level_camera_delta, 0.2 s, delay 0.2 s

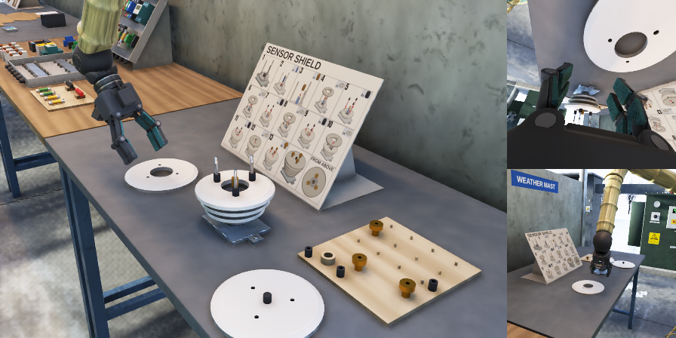R -243 457 1056, 49 79 -36, 67 -8 73, 71. Camera 555, 0 43 90, 100 0 0

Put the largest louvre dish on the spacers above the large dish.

R486525513498504495500
